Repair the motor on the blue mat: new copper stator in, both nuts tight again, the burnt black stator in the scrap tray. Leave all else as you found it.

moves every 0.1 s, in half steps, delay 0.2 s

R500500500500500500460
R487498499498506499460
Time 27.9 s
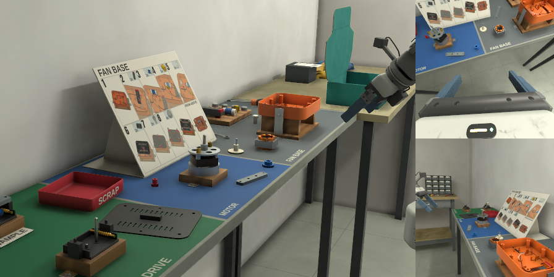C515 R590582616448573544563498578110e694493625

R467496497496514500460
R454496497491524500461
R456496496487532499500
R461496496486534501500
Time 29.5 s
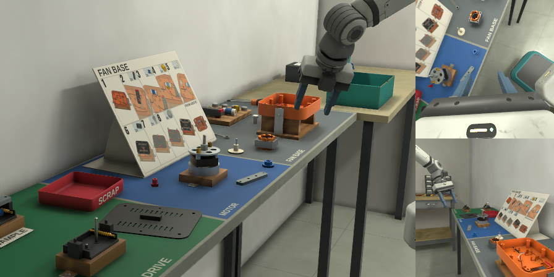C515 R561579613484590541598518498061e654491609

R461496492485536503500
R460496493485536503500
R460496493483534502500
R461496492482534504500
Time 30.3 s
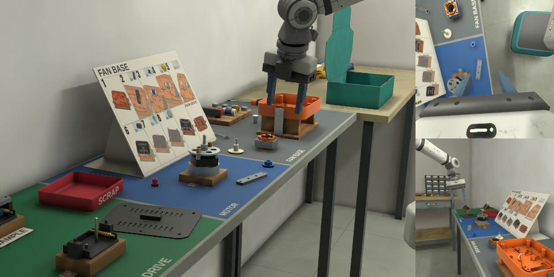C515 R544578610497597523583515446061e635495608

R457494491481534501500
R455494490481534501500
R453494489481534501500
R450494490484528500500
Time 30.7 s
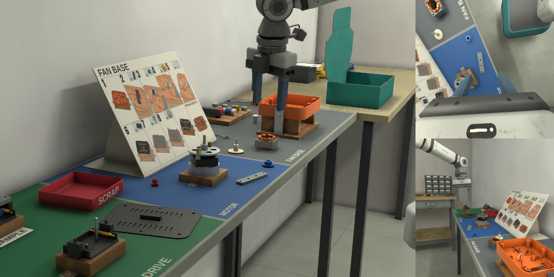C515 R535576608501600510566507425061e626499610

R449494492487518502500
R462496494494508503500
R483498497
R497498498499500502500
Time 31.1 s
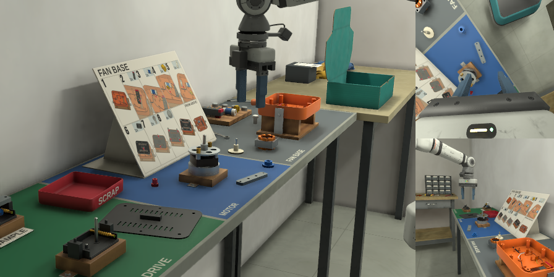C515 R525575606501600500555500416061e617504611

hold
hold
hold
hold
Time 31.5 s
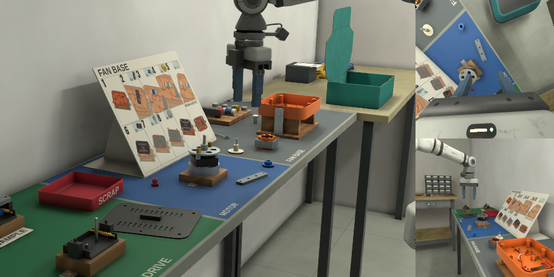C515 R525575606500600500555500416061e617504611

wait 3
R481516512500502500460
R461532528
R441548543500500500500
R435554550500498500500
R432558551500496500500
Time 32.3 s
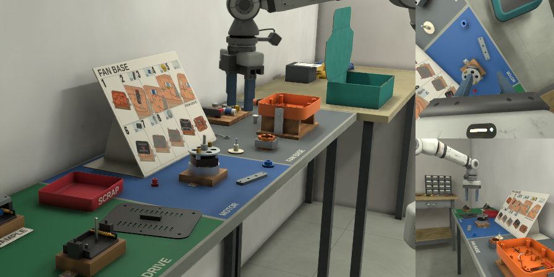C515 R518581611500600500554500416047e610509612

R437560547500496500500
R459554532502496501500
R482546515
R494526503
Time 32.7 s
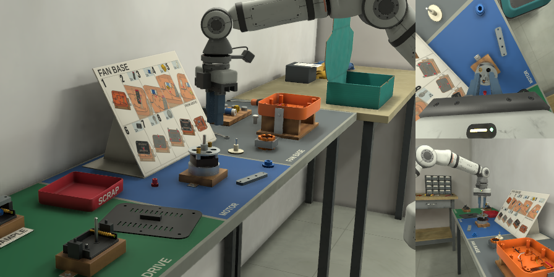C515 R505593621501600500556500417021e597520616

hold
hold
hold
hold
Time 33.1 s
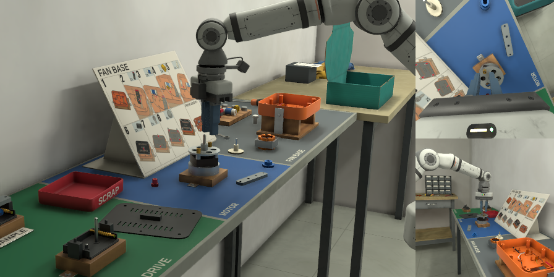C515 R505597621500600500557500418021e596521617

hold
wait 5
R500514500500500500496
R500528500
R499530502
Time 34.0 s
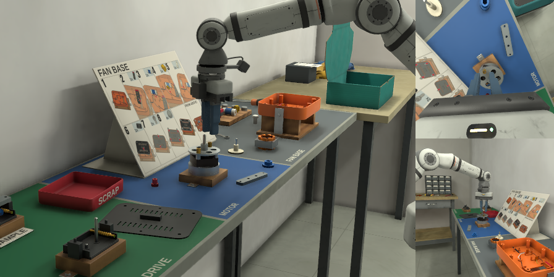C515 R505597621500600501557500418017e596521617

R500524500
R500522500
R500520500
R500512500
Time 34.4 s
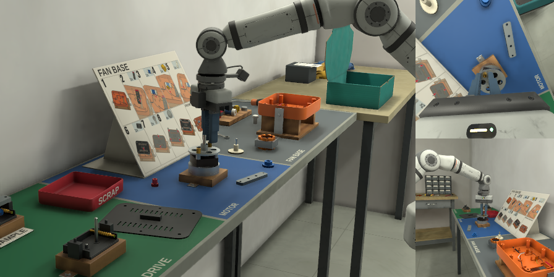C515 R504603621500600500557500418017e595523617

hold
hold
R500500500499500502484
hold
hold
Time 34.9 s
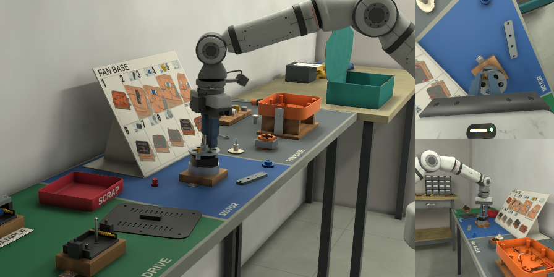C515 R504605621500600500557500418017e595523617

hold
hold
hold
hold
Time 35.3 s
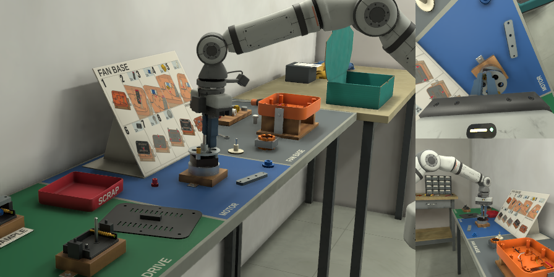C515 R504605621499600500557500418009e595523617

hold
R500500500500454500500
R500498500500410500500
R500498500500392500500
R500498500500390500500
R500498500500390500500
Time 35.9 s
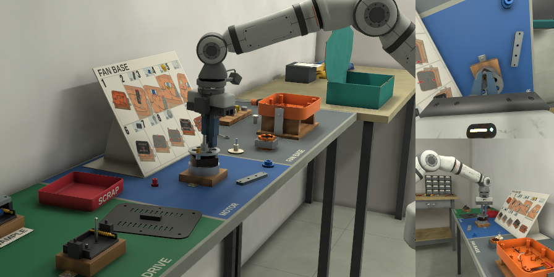C515 R504605621500600500594500465009e595523617

R500498500500390500500
R500498500500390500500
R500498500500390500500
R500498500500390500500
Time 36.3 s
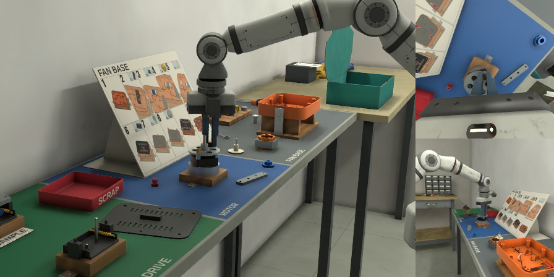C515 R504605621500600500594500533009e595523617

R500498500500394500500
R500498500500410500500
R500498500500434500510
R500498500500464500507
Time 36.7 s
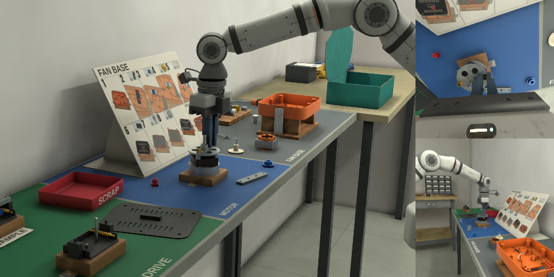C515 R505605621500600500547500588009e595523617

hold
R500500500500498500500
R500502500500508500500
R500500500500546500500
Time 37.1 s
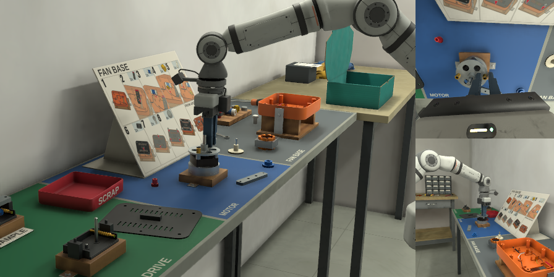C515 R504605621500600500532500595016e595523617

R500500500500588500500
R500500500500610500500
R500500500500616500500
R500500500500616500500
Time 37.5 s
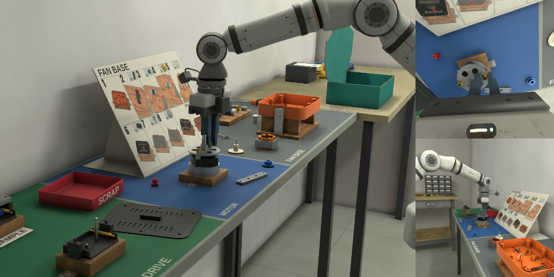C515 R504605621500600500575500566016e595523617

R500498500500616500500
R500500500500616500500
R501500498500616500500
R501500498500614500500
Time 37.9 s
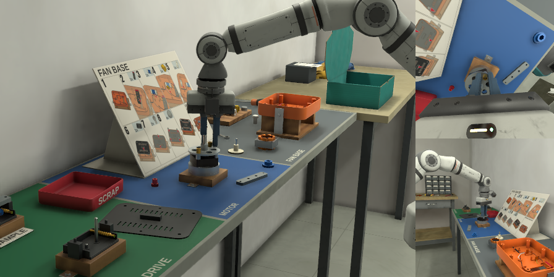C515 R504605621499600500599501487016e595523617

R500498500500614500500
R500498500500616500500
R502500501498616499500
R502500501498616499500
